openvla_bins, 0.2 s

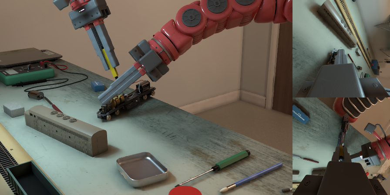R -80 -77 823, 38 92 12, 80 -26 -55, 10. L -84 1 751, -76 65 -7, -64 -76 -14, 0. Camera 1140, -3 -95 -32

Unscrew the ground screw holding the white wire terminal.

127 129 128 124 124 124 2 128 128 128 128 128 128 0
